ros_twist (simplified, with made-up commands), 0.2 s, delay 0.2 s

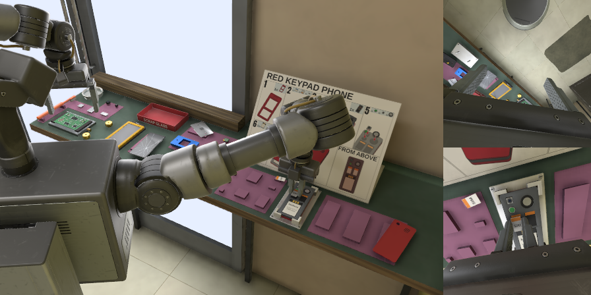R 321 -637 40, 0 0 -100, -56 -83 0, 18. L 387 -16 331, 0 0 -100, 0 100 0, 110. Base. Camera -608 -363 941, 79 -4 -61, -6 -100 -1

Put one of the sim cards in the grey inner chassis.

right_twist: {linear: {x: -0.001, y: 0.001, z: -0.006}, angular: {x: 0.00, y: 0.00, z: 0.00}}
right_gripper: {position: 0.033}
left_twist: {linear: {x: 0.000, y: 0.000, z: 0.000}, angular: {x: 0.00, y: 0.00, z: 0.00}}
left_gripper: {position: 0.110}
cmd_vel: {linear: {x: 0.000, y: 0.000}, angular: {z: 0.00}}
